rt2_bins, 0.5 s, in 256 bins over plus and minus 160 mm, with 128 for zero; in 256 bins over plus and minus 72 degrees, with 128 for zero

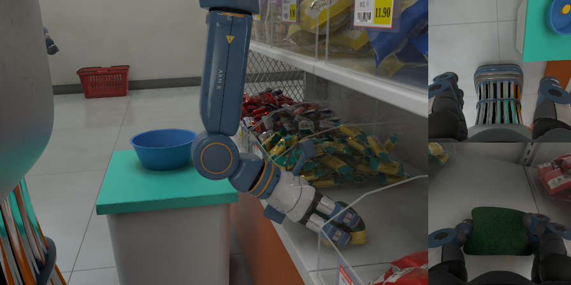R 169 -561 27, -9 -84 -53, -99 2 14, 67, tips 0 -46 116, 16 42 117, -14 46 118. L 447 -26 303, 0 0 -100, 0 -100 0, 115, tips 0 72 116, 15 -71 117, -15 -71 117. Camera -416 -311 349, 95 -11 -30, -12 -99 -4

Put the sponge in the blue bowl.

0 128 150 128 128 128 128 140 128 128 128 128 128 128 128 128 128 128 128 128 128 128 128 0 128 128 128 128 128 128 128 128 128
